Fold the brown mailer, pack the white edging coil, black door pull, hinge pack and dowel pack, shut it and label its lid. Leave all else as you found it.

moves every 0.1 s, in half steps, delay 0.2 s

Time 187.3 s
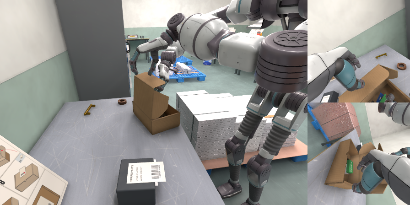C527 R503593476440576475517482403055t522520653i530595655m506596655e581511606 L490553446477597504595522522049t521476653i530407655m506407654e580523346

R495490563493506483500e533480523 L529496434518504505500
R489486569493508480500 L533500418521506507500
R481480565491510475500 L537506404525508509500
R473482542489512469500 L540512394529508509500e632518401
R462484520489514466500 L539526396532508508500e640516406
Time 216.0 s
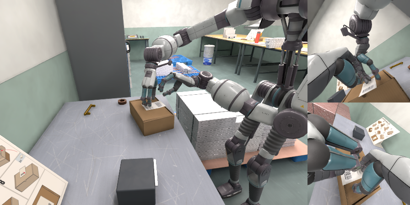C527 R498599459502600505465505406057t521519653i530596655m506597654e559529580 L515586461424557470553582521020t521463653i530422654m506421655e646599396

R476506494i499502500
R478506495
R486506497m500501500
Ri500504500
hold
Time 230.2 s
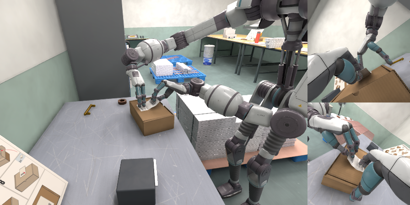C527 R483601464501600492527492404109t521493653i530623655m506624654e551534567 L503595455424558470554582521000t522452653i530436655m505436654e641598395

hold
hold
Rm500499501 Lt500491497i499506498m500503499
Lt501500500i500501500m500501500
Lt500501500i500499500m500499500
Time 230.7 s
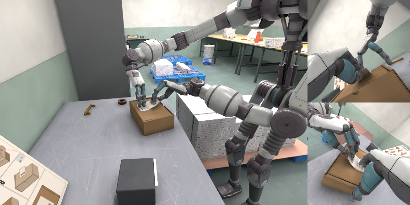C527 R483601464501600490527490404109t521493653i530623655m506623654e552535568 L503595455424558470554582521000t522452653i530436655m505436654e641598395

hold
Lt500501500i500499500m500498500
Li500498500
Rm500499502 Lt500505500i500495500m500495500
Lt500510500i500490500m500490500
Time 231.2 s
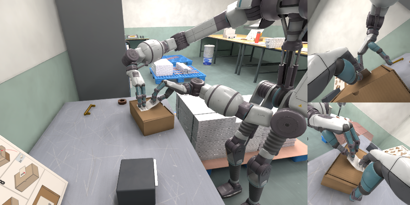C527 R483601463501600490527490404109t521493653i530623655m506623654e552535568 L503595455424558470554582521000t522454653i530435655m505435655e641598395

Lt500513499i500489500m500489500
Rm500498501 Lt499511499
Lt499507499
hold
Rm499499501 Lt499501500
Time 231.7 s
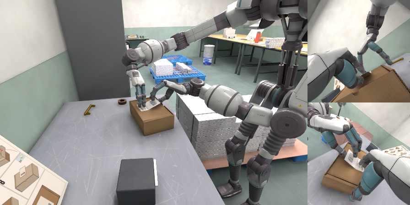C527 R483601464501600490527490404109t521493653i530623655m506623654e552535568 L503595455424558470554582521023t522467653i530423655m505423655e641598395

Lt499500500
Lt499498501
Rm499499502
L498500499503500495500t499497500e496498498
L495502497507500483500t499497500e495498504
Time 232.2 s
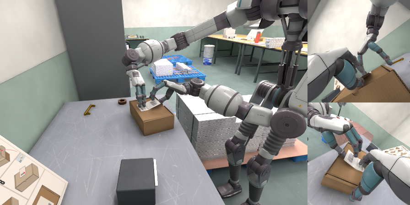C527 R483601464501600490527490404109t521493653i530623655m506623654e552535568 L503595455424557470554582521026t522469653i530422655m505422655e641598395

Rm499499501 L495500497510500474500t499497500
L500502500514500466500
L504500500514500466500
L508500502513500468500
L509500505509500475500
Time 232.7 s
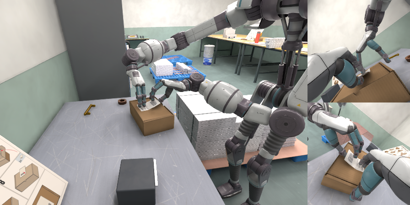C527 R483601464501600490527490404109t521493653i530623655m506623655e552535568 L503595455432568473563573525022t522465653i530422655m505422655e640598398

Rm499497501
Rm499495501
Lt499502500
Rm500495501
Rm500494501 Lt500501500
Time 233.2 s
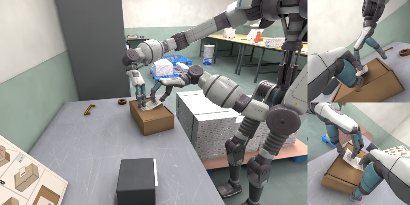C527 R483601463502600490527490404110t521494653i530623655m505625655e552535567 L505596456447582479576557530021t521463653i530422655m505422655e640598402

Lt501499500
R499510502 Lt501498500
R499500502m500494501 Lt501497500
R499490502m500493501e492484502
R499480502
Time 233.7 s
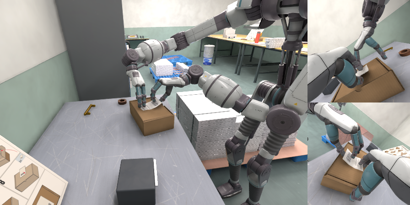C527 R483601463502600491527491404110t521494653i530623655m505625654e552535567 L505596456447582479576557530021t521464653i530422655m505422655e640598402

R500478500m501499500 L498500499
R503486499m501504499 L494500499e492496493
L489502499
L486502497
Rm500501500 L488504498
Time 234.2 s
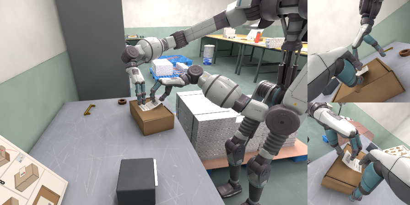C527 R483597463501600493527493404107t521494653i530623655m506619655e550532568 L505596456447582479576557530019t521462653i530422655m505422655e639598402

L491502500
hold
hold
hold
hold
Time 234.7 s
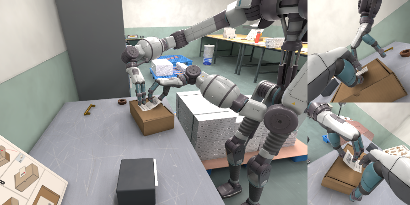C527 R483597463502600493527493404109t521493653i530623655m506623655e550532568 L502596456447582479576557530019t521462653i530422655m505422655e637597402

hold
hold
L503502499
hold
hold
hold
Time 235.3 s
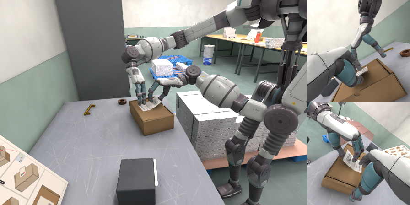C527 R483597463502600493527493404109t521493653i530623655m506623655e550532568 L502596456447582479576557530019t521462653i530422655m505422655e637597402

R504512500
R509522500 L502500501
R509526500 L510500503499500502500
R503522499 L519500508497500505500
R500516500 L526500510498500508500
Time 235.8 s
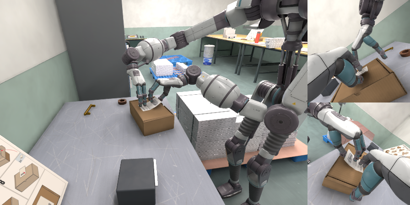C527 R484600463502600493527493404109t521493653i530623655m506623655e551533568 L503596456447582479576557530019t521462653i530422655m505422655e637597402

L528502511497500510500
Rm499501501 L531498510496500511500
L534492509494500515500e525506484
L540476501492500519500
L542462493491500520500
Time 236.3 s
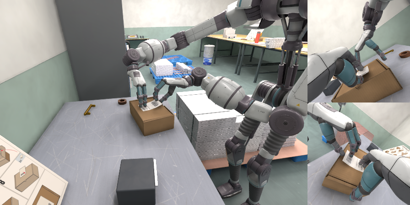C527 R484601463501600491527491404109t521493653i530623655m506622654e552534568 L510595458440577477571564528019t521462653i530422655m505422655e643599401

L540456490492500519500
L529460489494500515500
L515476494495500509500
hold
Rm500501502
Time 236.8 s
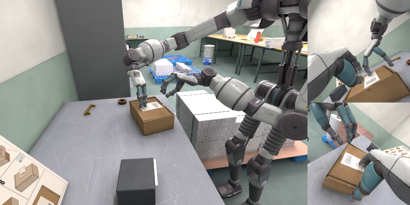C527 R484601463501600491527491404109t521493653i530623655m506622654e552534568 L519585456429565473560576524019t521462653i530422655m505422655e650600395

hold
Rm500502502 L498500499
Rm499502501
hold
L496500498
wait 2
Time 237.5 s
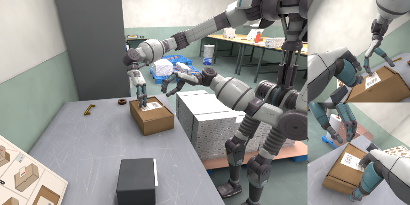C527 R484601463501600491527491404109t521493653i530623655m506622655e552534569 L519585456429564472560577523019t521462653i530422655m505422655e650600395

L496500498
hold
Rm499503500
R501506498 L502500492t500503500i500497500m501496500
R501494498 L507496479502500496500t500507500i500493500m501493500e505500482
R510486503 L514492458504500493500t500510500i500491500m500490500e513500468
R525482509m501501500 L521484436505500491500t500511500i500490500m500490500e522498455
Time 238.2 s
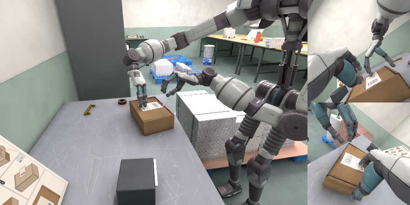C527 R484601464502600491527491404109t521493653i530623655m505623655e552534569 L519585455429565472560576523023t521463653i530420655m506420655e650600394

R541488516m501498500 L524480418504500489500t500511500i500489500m500489500e528494445
R549504518 L520476409504500489500t500511500i500489500m500489500e523492437
R539516517 L511474406504498489500t500508500i500492500e515488435
R520526509 L502474405504498489500e505486437
R502520501 L494470406504500489500e500482438
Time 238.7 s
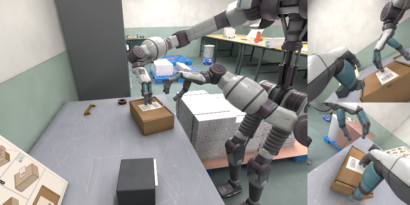C527 R493599467501600493527493404109t521494653i530623655m506623655e555531575 L524580437435572475567570526056t521480653i530404655m506403655e655600382

R498516499 L495474409504500489500e499482440
R500506500 L497476423503500490500e498482449
R500494500 L498482444502498492500e498486462
R509486505 L498490467e498492478
R524482511 L499496486
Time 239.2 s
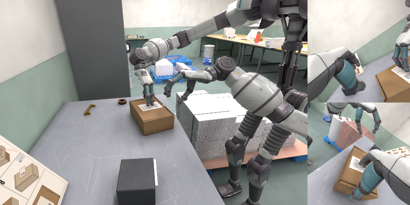C527 R494601467501600492527492404109t521494653i530623655m506623654e557532576 L524574417441578477572563528061t521483653i530401655m506401655e656595366

R538490518 L499500497500500500500
R541502520
R534516516
R517524507
R502520501
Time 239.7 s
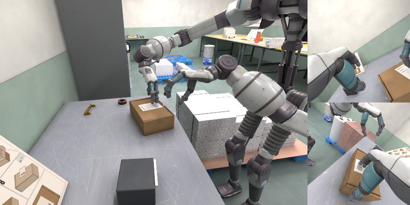C527 R501599471501600493527493404109t521494653i530623655m506623655e560529582 L524573413443579477573562529061t521483653i530401655m506401655e655594363

R498514499
hold
hold
hold
hold
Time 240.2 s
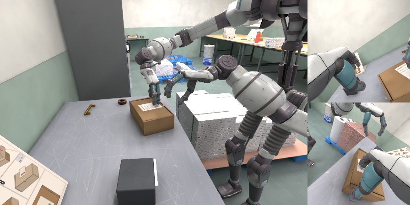C527 R502601471501600492527492404109t521494653i530623655m506623654e562530583 L524573413443579477573562529061t521483653i530401655m506401655e655594363

R502496496509500500500m499500500 Lt500503500i500498500m500498500
R505484491515500501500 Lt500506500i500494500m500494500
R507476479525500504500e471476482 Lt500509500i500491500m500491500
R511472472534500509500 Lt500511500i500489500m500489500
R513474468540500510500m501500500 Lt500511500i500489500m500489500
R514480471540500510500 Lt500511500i500489500m500489500
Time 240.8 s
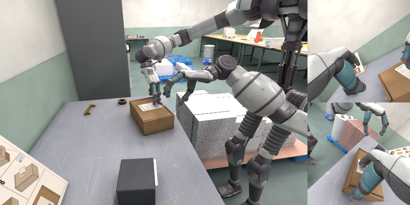C527 R503599470500600500527500404109t521494653i530623655m505623654e559528582 L524573413443579477573562529072t521488653i530395655m506395655e655594364

R510486474534500509500 Lt500511500i500490500m500490500
R506494481527500508500 L500500500t500509500i500492500m500491500
R493506485516500504500
R476510485506500501500
R458508481
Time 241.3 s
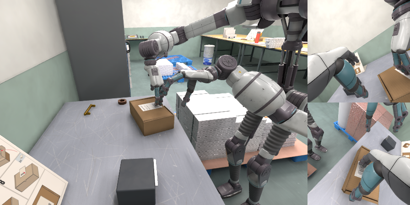C527 R505594465492595528526530408109t521494653i530623655m506623654e549525571 L524573412443579477573562529105t521505653i530379655m506380655e655594364

R446506477
R440506476m499502501
R441506479
R447506501
R455506528m498504500
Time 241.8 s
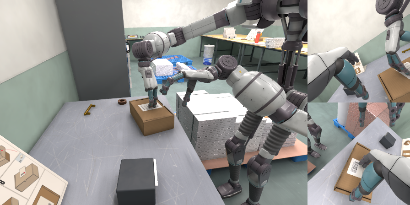C527 R495595460491594532526534409108t521494653i530623655m507621654e544527562 L524573413443579477573562529112t521508653i530376655m506376655e656594363

R470506550m498504500e505486521
R490508556
R516508550
R542510539m500499501
R557510533
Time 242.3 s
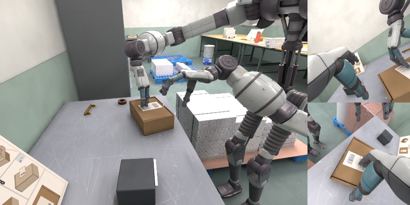C527 R486594465490594532526533409110t521494653i530623655m505625654e544525562 L524573412443579477573562529112t521508653i530376655m506376655e656594363

R561508531m501499501
R554496527m502500501
R540480527
R517450536499506497500
R496430553496512498500
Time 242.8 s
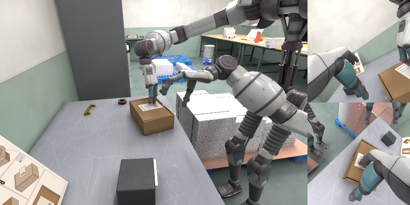C527 R497595472490594532525534409109t521494653i530623655m504622655e551524574 L524573412443579478573562529112t521508653i530376655m506376655e656594363

R480426578492522498500m500499499e535448565
R473432595488528498500e548444574
R471438603486530497500
R471442598488528498500
R478458577489522499500
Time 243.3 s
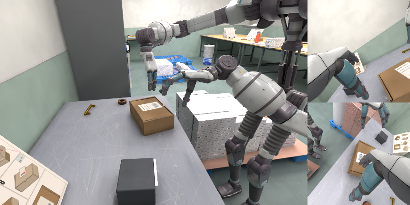C527 R499581486494595530515531406109t521494653i530623655m506623655e559513588 L524573412443579478573561529112t521508653i530376655m506376655e656594363

R483468552494516499500
R491484525496508498500
hold
R500502500
hold
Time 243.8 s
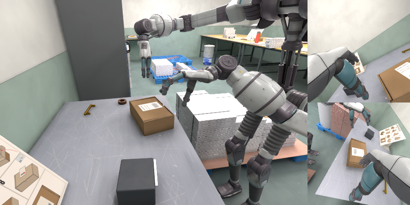C527 R493569505500598521496521402109t521494653i530623655m506622654e568505599 L524573412443579477573562529112t521508653i530376655m506376655e656594363

hold
hold
hold
L502502501
hold
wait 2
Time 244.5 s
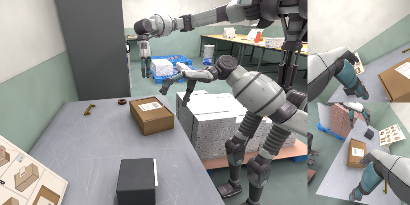C527 R493569505501598521497521402109t521494653i530623655m506622654e568505599 L524573412443579477573562529112t521508653i530376655m506376655e656594363

hold
hold
hold
L500500500
hold
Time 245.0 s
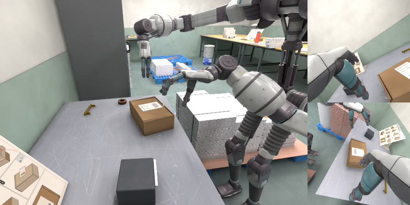C527 R493569505501598521497521402109t521494653i530623655m506622654e568505599 L524573413443579477573562529112t521508653i530376655m506376655e656594364

hold
hold
hold
hold
hold
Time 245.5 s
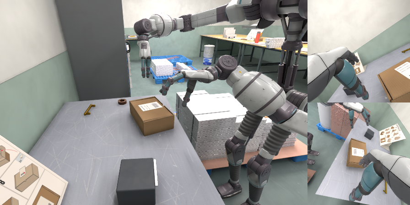C527 R493569505501598521497521402109t521494653i530623655m506622654e568505599 L524573413443579477573562529112t521508653i530376655m506376655e656594364

done
